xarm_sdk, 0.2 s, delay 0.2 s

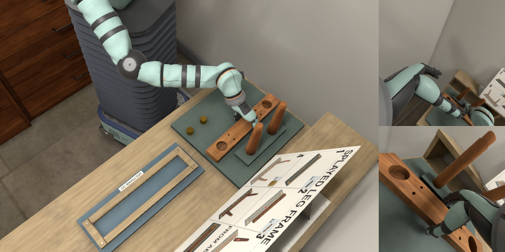R 635 -221 37, -1 1 -100, 97 -24 -1, 62, tips 13 2 105, 17 76 105, 4 77 106. L 457 24 354, 48 -79 -39, -80 -57 18, 81, tips 13 10 103, 18 -89 104, 3 -89 105. Camera 769 -854 1012, -25 46 -85, 86 51 2
right.set_servo_cartesian([634.7, -221.2, 37.2, -179.4, -0.3, 75.8])
right.set_gripper_position(652)
right.move_thumb(12.9, 2.4, 104.6)
right.move_index(17.4, 76.2, 105.1)
right.move_middle(3.9, 77.4, 105.6)
left.set_servo_cartesian([456.6, 24.4, 354.1, 155.1, -64.6, -31.7])
left.set_gripper_position(850)
left.move_thumb(12.7, 10.3, 103.3)
left.move_index(17.8, -89.0, 104.3)
left.move_middle(3.4, -89.5, 105.3)

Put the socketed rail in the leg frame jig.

right.set_servo_cartesian([634.7, -220.4, 40.9, -179.5, -0.1, 75.8])
right.set_gripper_position(662)
right.move_thumb(13.0, 2.2, 104.6)
right.move_index(17.3, 76.3, 105.1)
right.move_middle(3.8, 78.7, 105.7)
left.set_servo_cartesian([457.9, 24.2, 353.3, 155.1, -64.6, -31.7])
